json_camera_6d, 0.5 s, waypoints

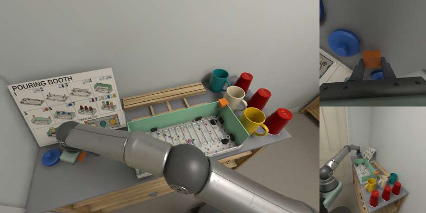R -347 204 642, -32 54 78, -19 77 -61, 37. Base. Camera 682, -1 -62 -78
{"arm": {"position": [-0.347, 0.204, 0.642], "rotation": [0.927, 0.344, 0.148, -0.187, 0.768, -0.612], "gripper": 0.037}, "base": [0.000, 0.000, 0.000]}

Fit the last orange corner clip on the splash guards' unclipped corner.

{"arm": {"position": [-0.303, 0.162, 0.628], "rotation": [0.669, 0.728, -0.153, -0.707, 0.558, -0.434], "gripper": 0.034}, "base": [0.000, 0.000, 0.000]}
